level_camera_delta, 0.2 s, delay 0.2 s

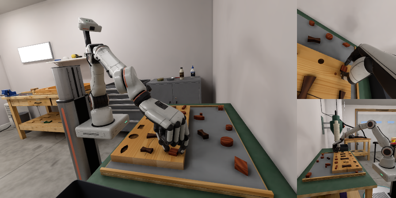R 57 307 471, 5 100 -3, 87 -6 -48, 17, tips 22 41 176, 22 94 178, 9 64 89, -15 61 79, -31 59 72. Base. Camera 369, -3 25 97, 99 10 0

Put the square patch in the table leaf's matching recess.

R500496501500500500507t500492501i499502500m500497508r501498505l500498504
